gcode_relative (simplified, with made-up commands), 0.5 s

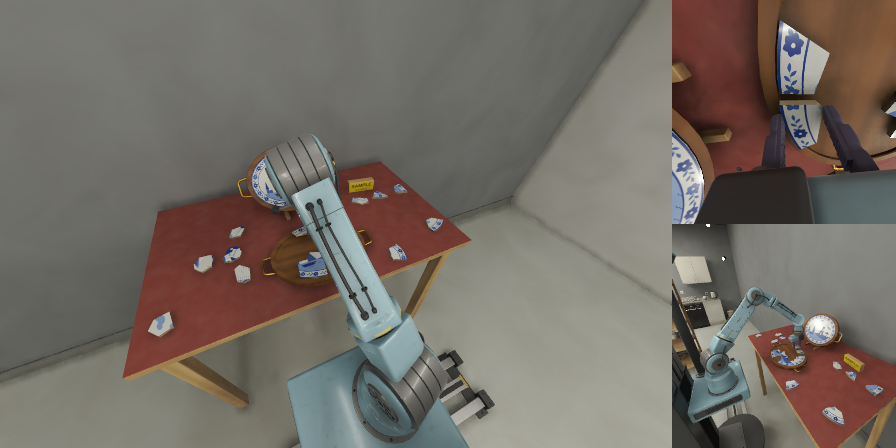R 609 21 49, 0 0 -100, -100 -4 0, 39. Base. Camera 15 152 626, 66 -29 -69, -40 -92 0

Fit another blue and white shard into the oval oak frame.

G91 G1 X0.5 Y-1.3 Z-12.1 A-0.1 B-0.1 C-0.9 S36.9
